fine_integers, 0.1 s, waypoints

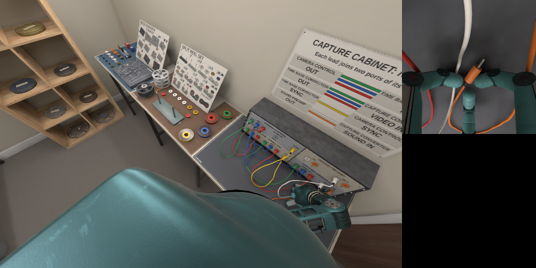R 462 -200 860, 1 0 -100, -85 -53 -1, 19, tips 0 -19 136, 15 9 136, -14 8 137. Base. Camera 81 49 1614, 40 37 -84, 68 -73 0
46160,-19984,86041,-27466,15185,-80,1921,0,-1927,13641,1535,886,13644,-1449,836,13676,0,0,0

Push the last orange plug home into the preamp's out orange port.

45978,-20070,85817,-27493,15212,3,851,0,-2145,13617,799,392,13656,-519,288,13692,27,0,-3
